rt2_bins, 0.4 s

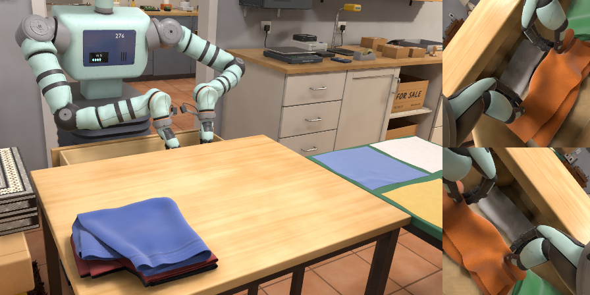R 406 109 725, -26 0 -97, 95 17 -26, 2, tips 14 34 103, 18 48 105, 4 49 104. L 391 247 725, -26 3 -97, -95 17 26, 2, tips 13 -34 102, 17 -49 104, 3 -48 104. Base. Camera 1620 -455 1311, -78 50 -37, 51 86 6

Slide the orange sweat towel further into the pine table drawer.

0 128 128 128 128 128 128 255 128 128 128 128 128 128 128 128 128 128 128 129 128 128 128 255 128 128 128 128 128 128 128 128 128 128 128 128
